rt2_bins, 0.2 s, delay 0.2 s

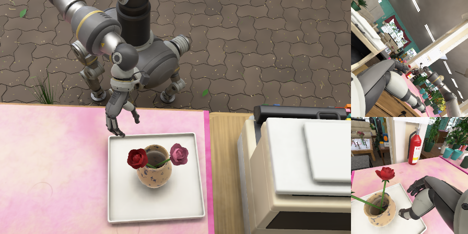R 668 -574 535, 51 10 -85, -2 -99 -13, 44, tips 12 11 104, 17 68 106, 3 68 105, -10 68 102, -24 69 92. L 477 33 595, -42 -89 17, -91 42 -3, 81, tips 13 10 103, 18 -89 104, 3 -89 105, -11 -90 102, -24 -88 86. Camera 1133 -938 1554, -33 41 -85, 70 71 6

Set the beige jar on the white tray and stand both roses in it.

1 128 128 128 128 128 128 114 128 128 128 128 128 128 128 128 128 128 128 128 128 128 128 128 128 128 128 128 128 0 128 128 128 128 128 128 128 128 128 128 128 128 128 128 128
